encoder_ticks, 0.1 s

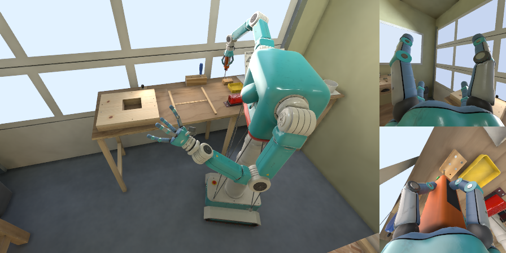R joints 8 113 -69 75 -37 46 24, 165 -772 192, 2 -1 -100, -25 97 -2, 35, tips 0 -24 122, 25 0 121, 0 25 121, -23 0 121. L joints 5 11 3 117 -81 10 -122, 515 279 419, 83 -24 51, -55 -52 65, 126, tips 0 73 123, 73 0 123, 0 -73 123, -73 0 123. Torso joints 616. Base. Camera 365 785 910, 5 -71 -70, -99 -10 3
2139,3333,1259,2898,1631,2576,2318,35,0,-24,122,25,0,121,0,25,121,-23,0,121,2108,2169,2086,3378,1129,2167,663,126,0,73,123,73,0,123,0,-73,123,-73,0,123,616,0,0,2048

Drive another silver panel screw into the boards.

2140,3353,1261,2911,1638,2583,2318,20,0,6,102,-17,0,88,1,-17,89,17,0,90,2107,2168,2088,3378,1132,2169,662,126,0,73,123,73,0,123,0,-73,123,-73,0,123,616,0,0,2048
